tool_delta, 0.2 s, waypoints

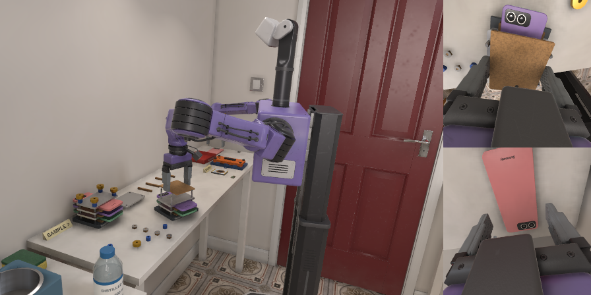R -6 509 1925, 0 100 0, -93 0 36, 89. L -136 458 1101, 0 100 0, 69 0 73, 86. Base. Camera 566, 2 27 96, 100 -6 0

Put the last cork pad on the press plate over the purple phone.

R500500500 L500499522500500500495 B500500500
